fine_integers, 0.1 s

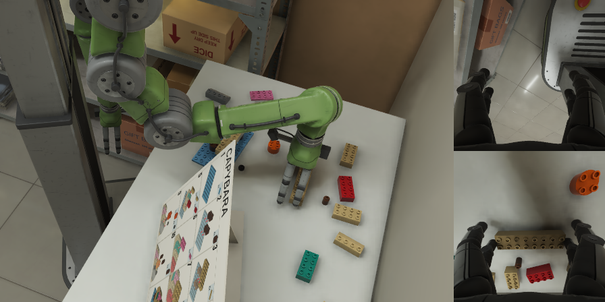R 435 -230 830, -2 1 -100, 49 87 0, 126, tips 18 -77 145, 18 77 145, -18 70 147, -18 -68 148. L -25 261 485, -8 13 -99, -1 -99 -13, 126, tips 18 74 147, 18 -74 147, -18 -74 147, -18 74 147. Base. Camera 85 -873 1815, 16 59 -79, 98 -18 6
43509,-23031,83009,-7955,-30209,-69,12610,1842,-7714,14512,1842,7690,14502,-1842,7028,14747,-1842,-6836,14752,-2488,26099,48484,-30125,3,1163,12610,1842,7401,14657,1842,-7407,14654,-1842,-7407,14654,-1842,7408,14653,0,0,0

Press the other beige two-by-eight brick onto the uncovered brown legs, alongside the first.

42811,-22380,85565,-8085,-30167,-68,12610,1842,-7733,14420,1842,7719,14490,-1842,5387,15135,-1842,-5188,15128,-2478,26095,48490,-30129,2,1144,12610,1842,7402,14656,1842,-7409,14652,-1842,-7409,14652,-1842,7410,14652,17,13,2
